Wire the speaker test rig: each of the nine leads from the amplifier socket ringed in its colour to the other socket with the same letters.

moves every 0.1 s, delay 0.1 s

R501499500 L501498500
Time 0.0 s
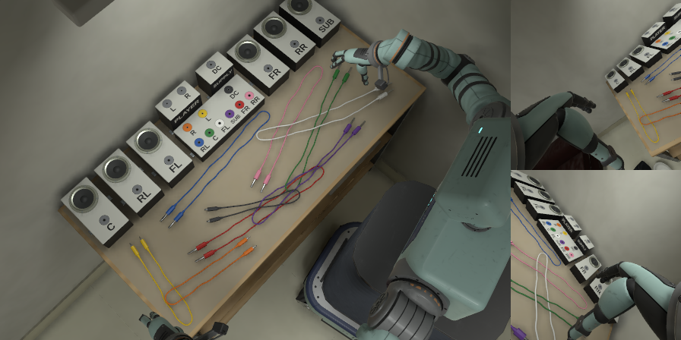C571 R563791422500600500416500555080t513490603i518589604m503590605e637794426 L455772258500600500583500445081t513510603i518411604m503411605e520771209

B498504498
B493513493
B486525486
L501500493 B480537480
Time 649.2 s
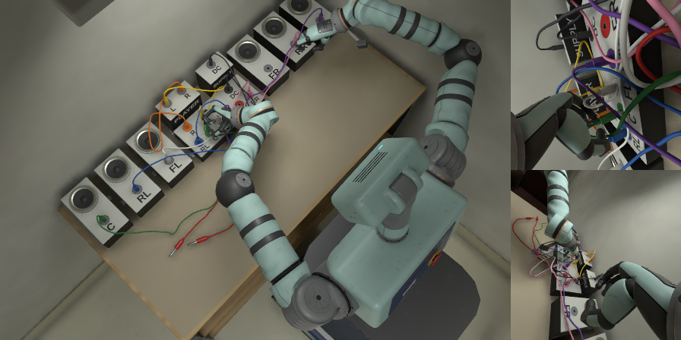C571 R536800446474597496404474487012t514522591i514557591m506537562e635780427 L463835402429558459550499413010t514477591i515445591m506463562e488775335

hold
Lt500498500i500502500
Lt500496500i500505500
hold
Lt500497500i500505500
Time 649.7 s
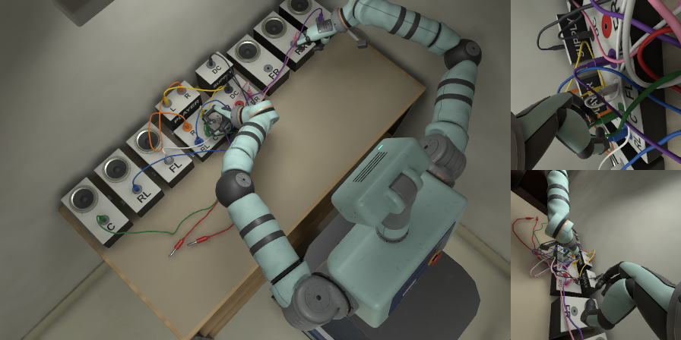C571 R536800446474597496404474487012t514522591i514557591m506537562e635780427 L463835402429557459550499413006t514474591i515448592m506463562e488775335

Lt500498500i500505500
Lt500498500i500505500
Li500499500
Lt500497500
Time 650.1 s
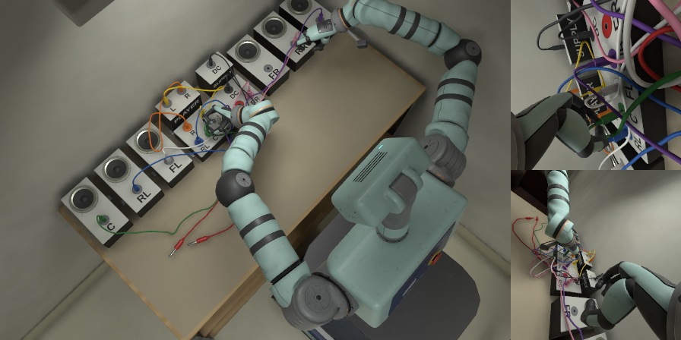C571 R536800447474597496404474487012t514522591i514557591m506537562e635780427 L463835402429557459550499413001t514471591i515452592m506463562e488775335

Lt500496500
Lt500496500
Lt500496500
Lt500496500
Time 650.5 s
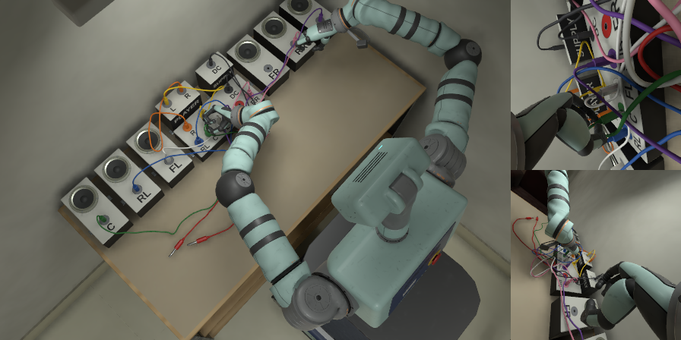C571 R536800446474597496404474487012t514522591i514557591m506537562e635780427 L463835402429557459550499413000t514468591i515450592m506463562e488775335

Lt500501500i500501500
Lt501497498i501505498m500500499
Lt502493495i502509495m500500497
Lt502489494i502511494
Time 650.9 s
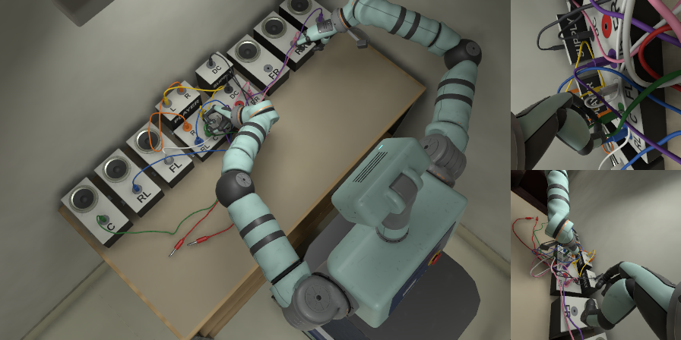C571 R536800446474597496404474487012t514522591i514557591m506537562e635780427 L463835402429557459550499413000t515466591i515451592m506463562e488775335

Lm500500497
Lm500500497
Lt501492496i502508496
Lt500495497i501506497m500500497
Lt501496498i501505498
Lt501495497i501506497m500500498
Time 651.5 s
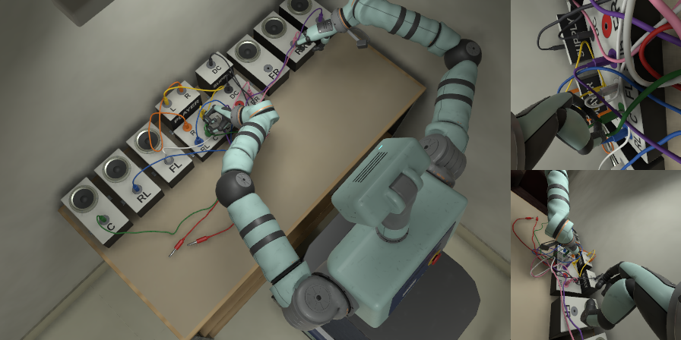C571 R536800446474597496404474487012t514522591i514557591m506537562e635780427 L463835402429557459550499413000t515465590i516452591m506463556e488775335

L500501498t501492495i502509495m500500498
L500503497t501490494i502511494m500500498
L500506497t502489493i502512493
L500509497t502487492i502514491m500499498
L500511497t503485490i503516489
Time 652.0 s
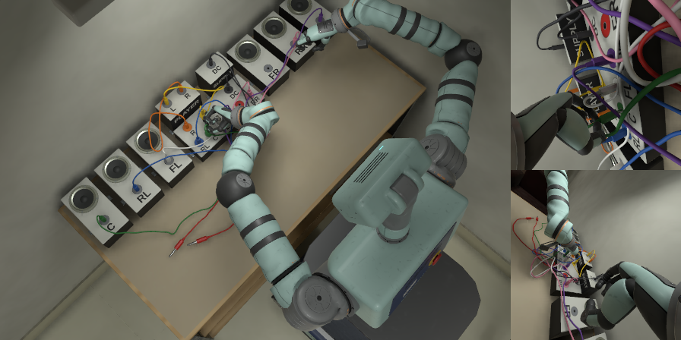C571 R536800446474597496404474487012t514522591i514557591m506537562e635780427 L463835402429557459550500413000t514465589i516451592m506463554e488776335

L499512497t504483489i504518488
L499511497t504481487i504520486
L500508497t505480486i505521485
L500508497
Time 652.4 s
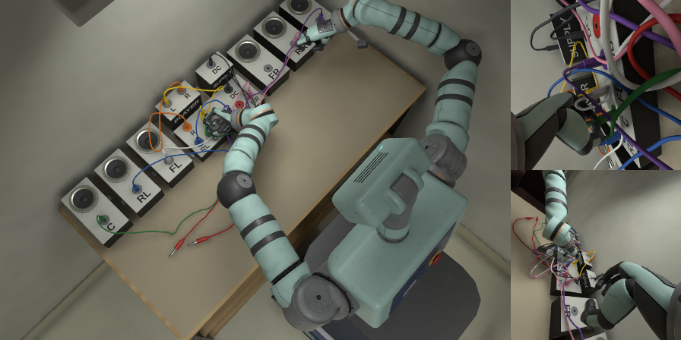C571 R536800446474597496404474487012t514522591i514557591m506537562e635780427 L463838402429557459550500413000t513464589i515452591m506462552e489778335

hold
hold
hold
L500506497t505482487i505520486
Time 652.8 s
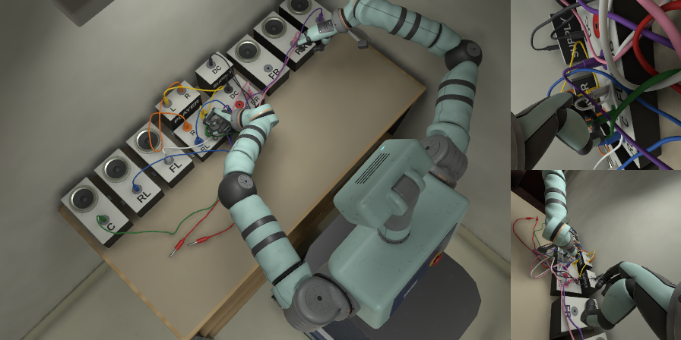C571 R536800446474597496404474487012t514522591i514557591m506537562e635780427 L463838402429557459550500413000t513464589i515451591m506462552e489779335

L500503497500500500500t503490493i503513492m500501503
L500500496t501505501i500500499m500502506
L500498496t501513503i499492501m500501506
Lt501515503i499491501m500501506
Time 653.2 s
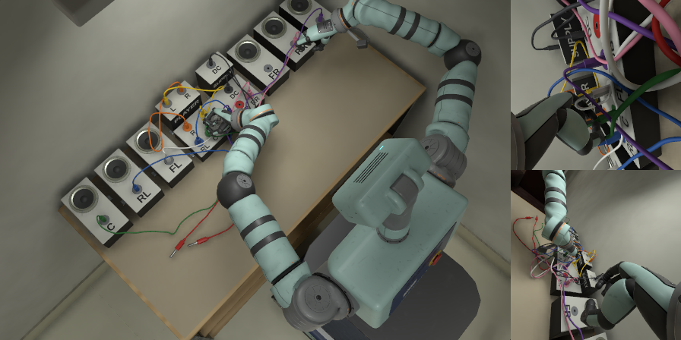C571 R536800447474597496404474487012t514522591i514557591m506537562e635780427 L463838402429557459550501413000t514465588i515451590m506463555e488778335

L500497496t501513502i499491501m499500505
L500497497t500508500i499496500
Li500499500
Li500501500m500499501
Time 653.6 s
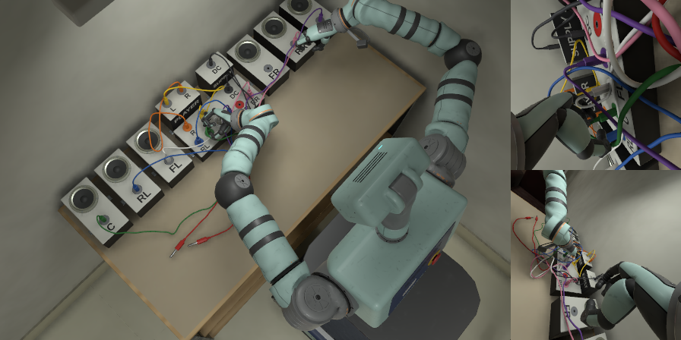C571 R536800446474597496404474487012t514522591i514557591m506537562e635780427 L463838401429557459550500413013t515479591i514442591m505464561e488777335

hold
hold
L500500498t500501500m500499501
Lt501500500
hold
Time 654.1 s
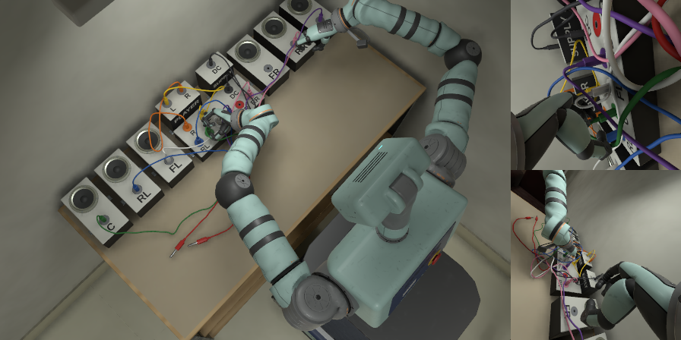C571 R536800446474597496404474487012t514522591i514557591m506537562e635780427 L463838401429557459550500413015t514480590i514443591m505463562e488777335

Lt500499500
hold
L499498498
L499497498m501500501
L500495499
L501492499
